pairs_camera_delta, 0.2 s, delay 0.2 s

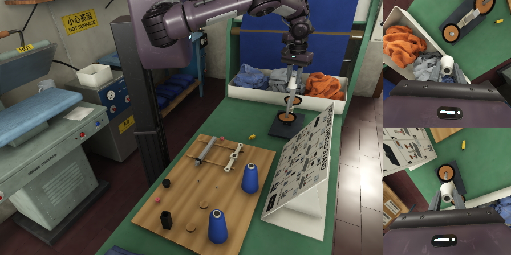R 436 -206 1050, 10 82 57, -68 -36 63, 29. L 496 -347 1206, 9 82 57, -96 23 -18, 30. Base. Camera 756, -9 -82 -57

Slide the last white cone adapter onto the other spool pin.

R: position x=+5 y=+16 z=+12 rotation rx=-0.1 ry=+0.0 rz=+0.0 grip=-29 | L: position x=+1 y=+0 z=+2 rotation rx=-0.1 ry=-0.1 rz=+0.1 grip=-30 | base forward=+0 left=+0 turn_left=+0.0
